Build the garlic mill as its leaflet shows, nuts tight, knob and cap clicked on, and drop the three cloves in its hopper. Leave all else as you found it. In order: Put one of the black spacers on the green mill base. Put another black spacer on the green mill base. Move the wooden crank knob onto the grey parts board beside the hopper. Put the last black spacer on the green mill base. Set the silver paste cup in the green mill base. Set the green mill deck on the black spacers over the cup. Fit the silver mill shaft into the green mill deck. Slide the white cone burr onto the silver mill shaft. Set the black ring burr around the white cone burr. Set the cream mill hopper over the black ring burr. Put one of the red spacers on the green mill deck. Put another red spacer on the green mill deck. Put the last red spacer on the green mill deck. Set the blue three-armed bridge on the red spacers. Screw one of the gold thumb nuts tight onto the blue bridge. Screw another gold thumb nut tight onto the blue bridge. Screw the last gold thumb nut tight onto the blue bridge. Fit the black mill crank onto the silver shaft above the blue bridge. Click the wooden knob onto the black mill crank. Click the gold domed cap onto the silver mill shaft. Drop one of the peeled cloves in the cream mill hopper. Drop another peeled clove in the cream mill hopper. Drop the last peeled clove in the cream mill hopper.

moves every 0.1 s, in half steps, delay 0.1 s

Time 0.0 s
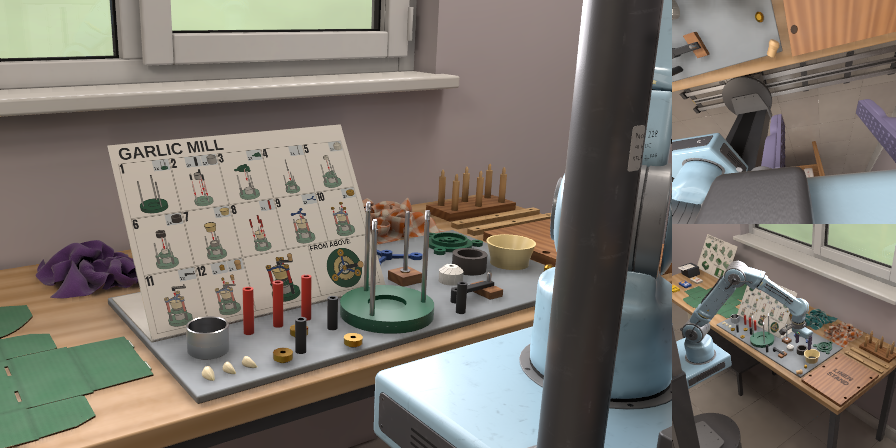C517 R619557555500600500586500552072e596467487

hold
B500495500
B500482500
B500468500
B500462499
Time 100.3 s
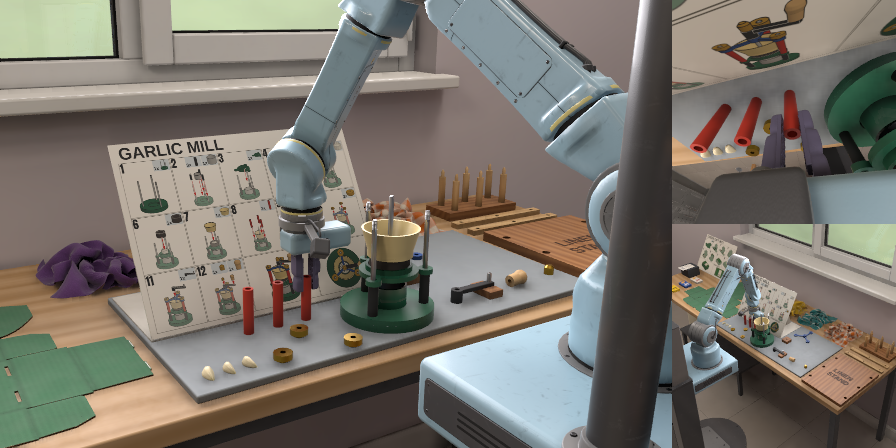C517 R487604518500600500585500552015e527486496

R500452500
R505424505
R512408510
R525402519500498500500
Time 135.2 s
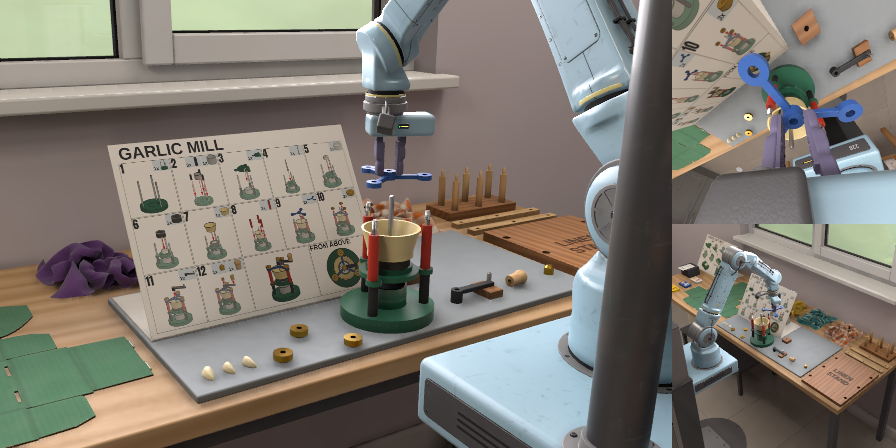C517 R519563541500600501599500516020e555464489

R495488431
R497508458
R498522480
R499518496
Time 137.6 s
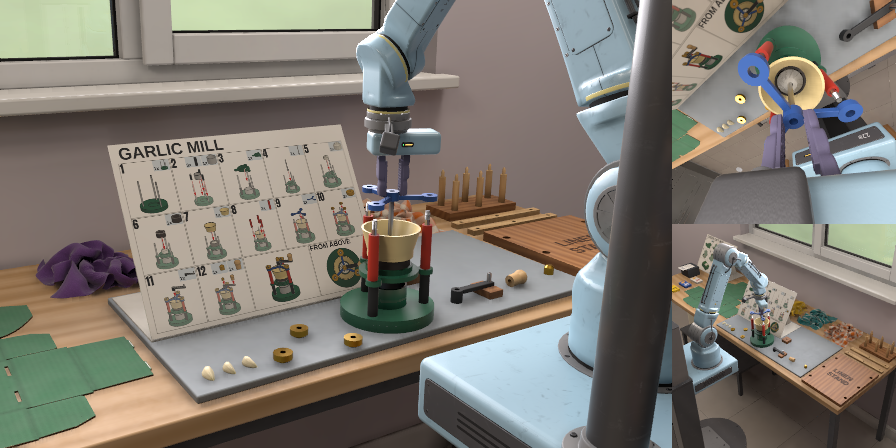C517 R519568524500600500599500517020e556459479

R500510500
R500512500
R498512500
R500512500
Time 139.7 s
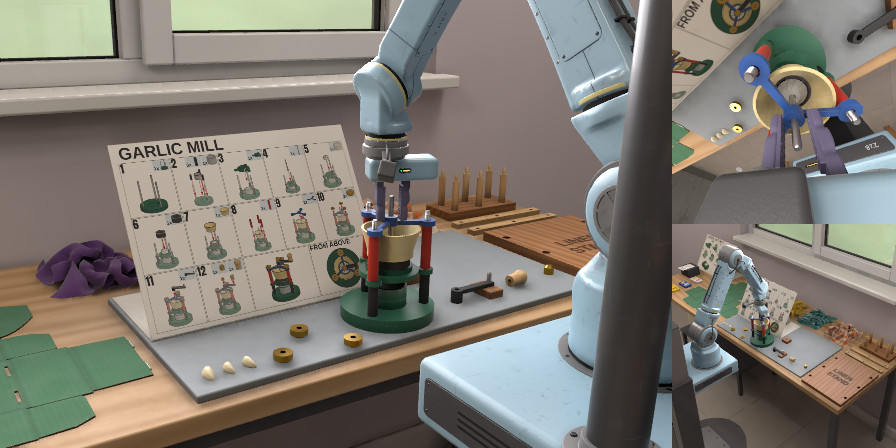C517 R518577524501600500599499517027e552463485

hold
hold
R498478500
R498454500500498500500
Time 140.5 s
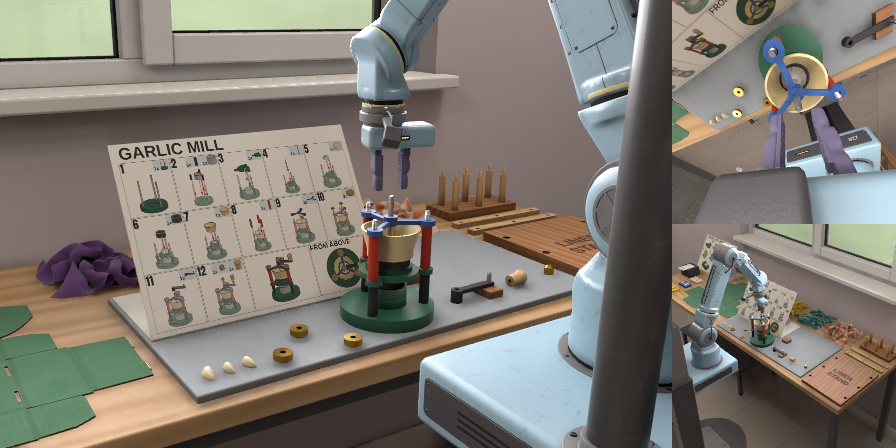C517 R516563523500600501594499533032e557459479

R443522457498438500500
R438548450500436500500
R435560447500436500500
R433564445500436500500
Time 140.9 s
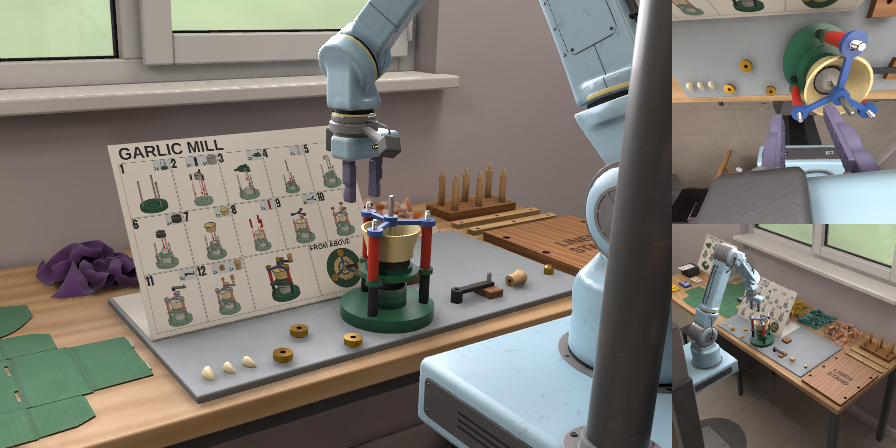C517 R504569513501600500569499572040e553460479

R437568448500438500500
R442574451500444502500
R453586461500454502500
R467594472500468500500
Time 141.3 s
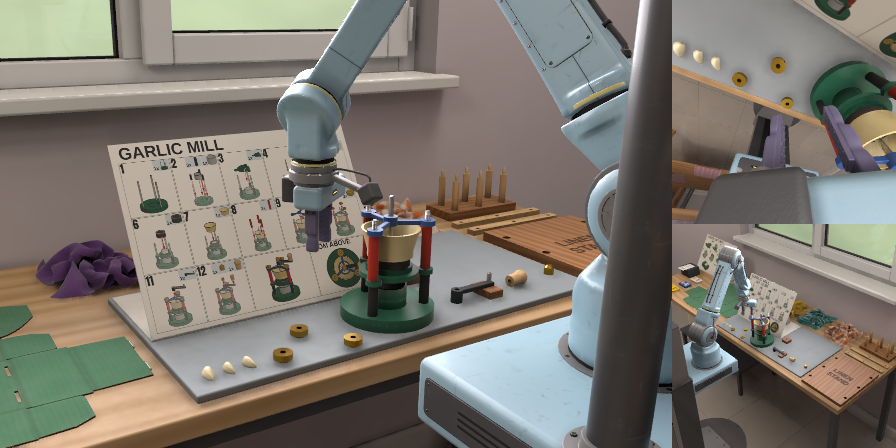C517 R490585502500600500531500595040e540469485

R480600484500482500500
R493592495500492500500
R500570498
R500546500
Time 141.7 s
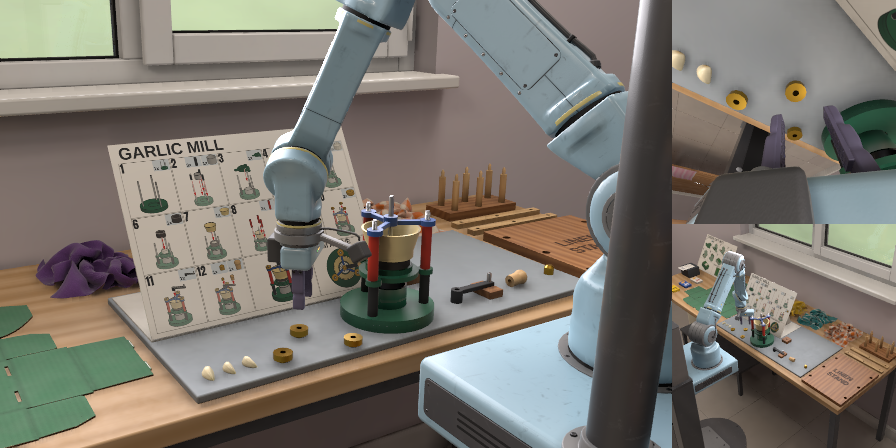C517 R487605499501600500518500598040e526482489

R500520500
hold
R502500500
hold
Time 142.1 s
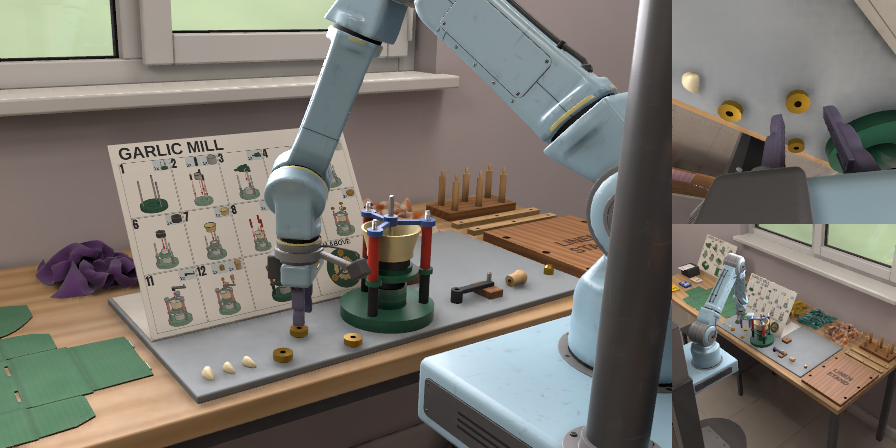C517 R487609499501600500518500598040e522486490

hold
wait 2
R494514501
R491526504
R495528503
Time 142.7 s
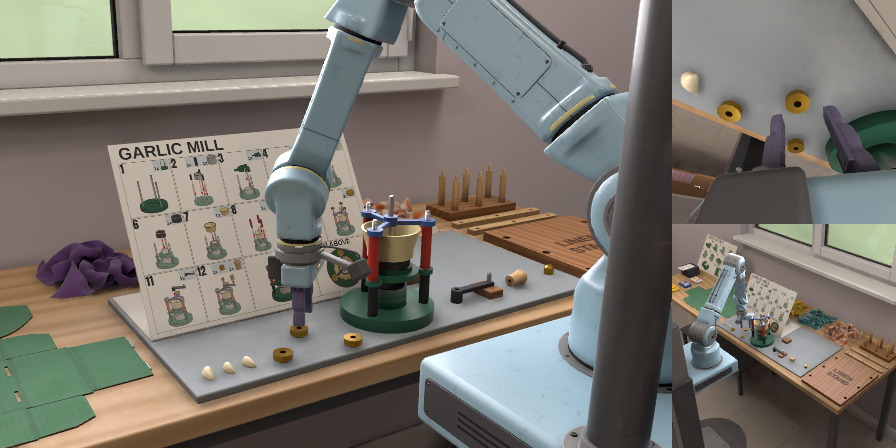C517 R487610499501600500518500598040e521487491

R500524502
R500514502
R499504504
hold
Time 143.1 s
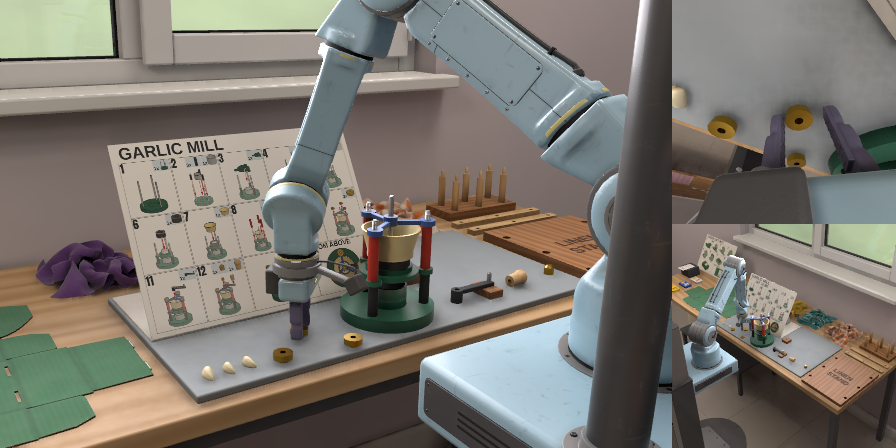C517 R486616500501600500518500598040e518490492

hold
R500500500500500502483
hold
hold
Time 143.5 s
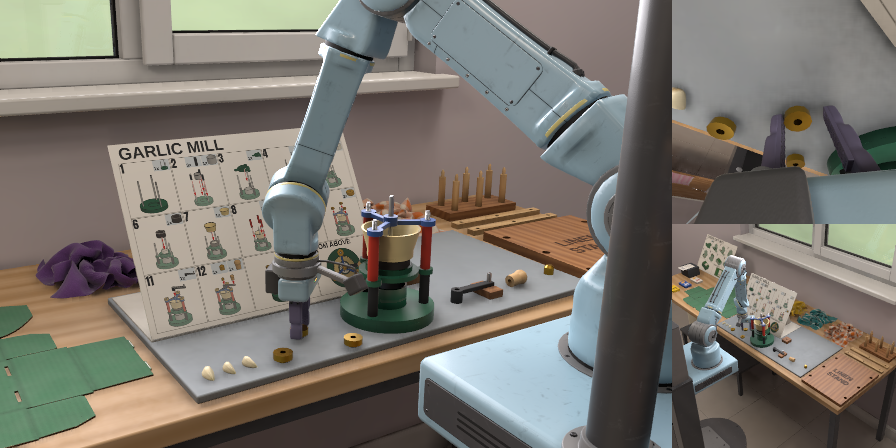C517 R486615500500600500518500598037e519490492

hold
hold
R500500500500500500493
R500500500500500500504
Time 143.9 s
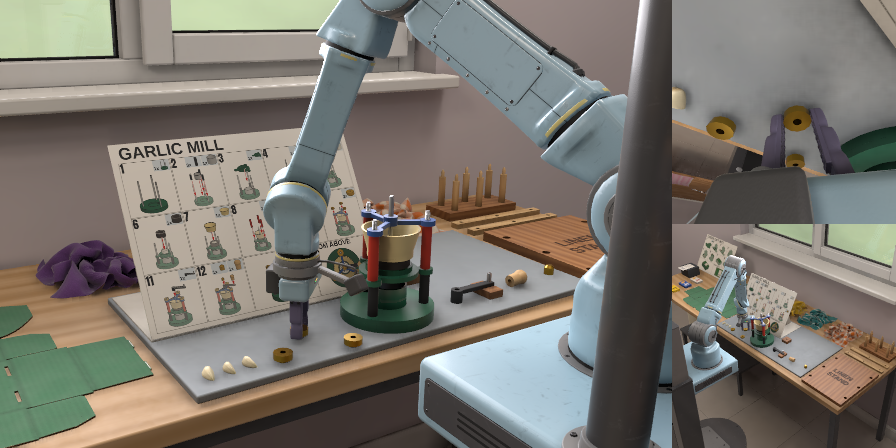C517 R486615500500600500518500598027e519490492

hold
hold
hold
hold
R500478500
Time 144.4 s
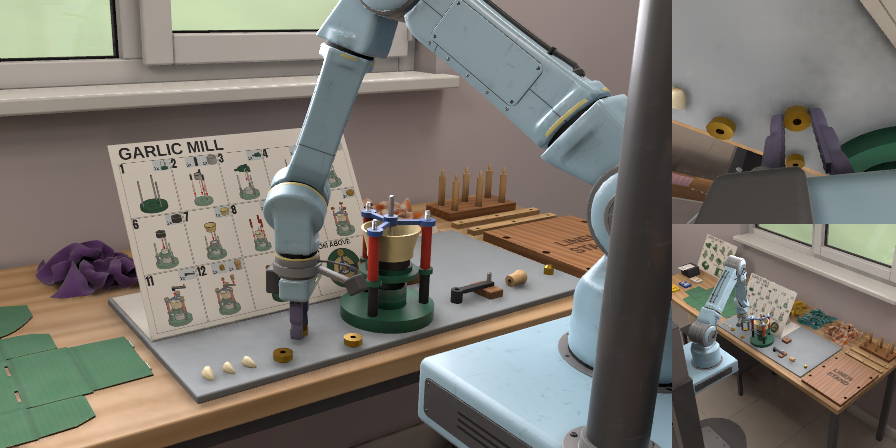C517 R486615500500600500518500598027e519490492

R500454500500494500500
R502426502500472500500
R503410505500448498500
R512408516500436500500
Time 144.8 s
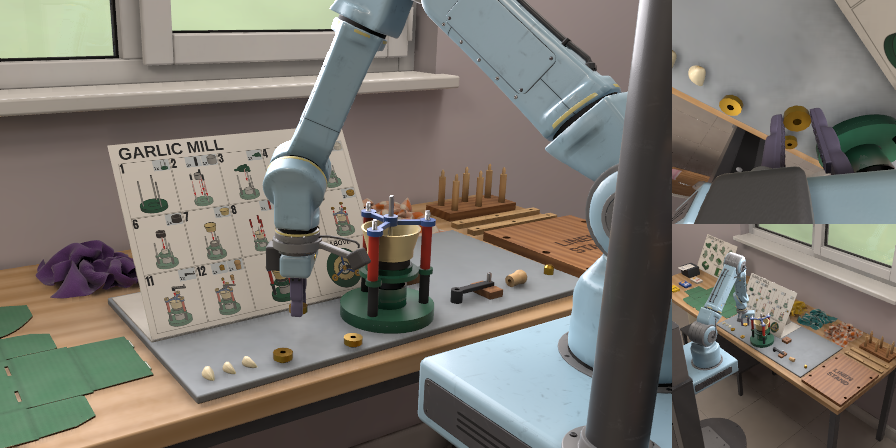C517 R486604500500600501504499600027e524484491

R520416524498434500500
R533430538498436500500
R542440550500434500500
R547450557500434500500
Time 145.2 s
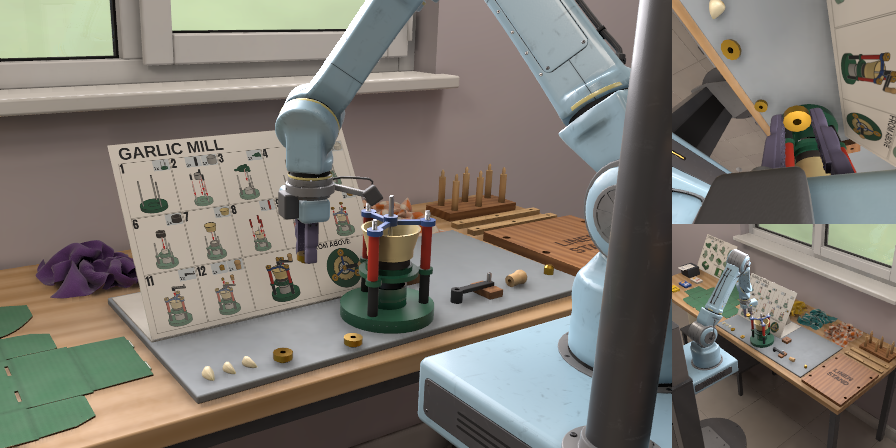C517 R491586507500600500457500590027e541474494

R551454563500434500500
R555456566500434500500
R554456566500434500500
R554454566500434500500
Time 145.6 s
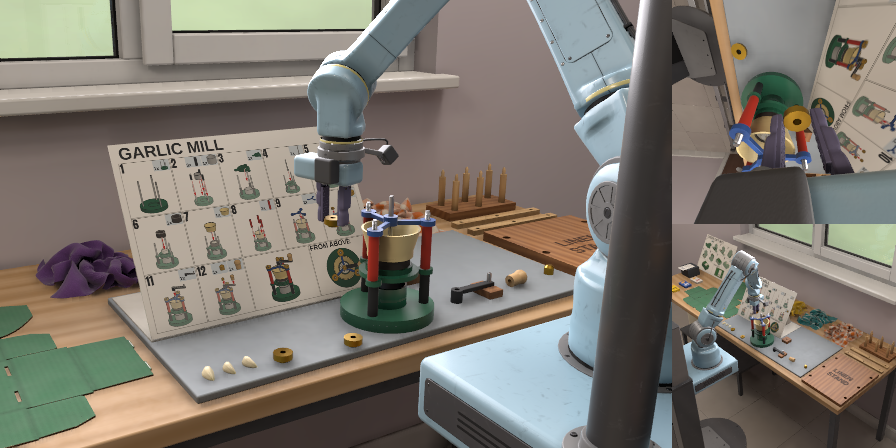C517 R503576520500600500419500559027e557471500

R553456564500434500500
R547462557500442500500
R539468549500450500500
R525484531500468500500
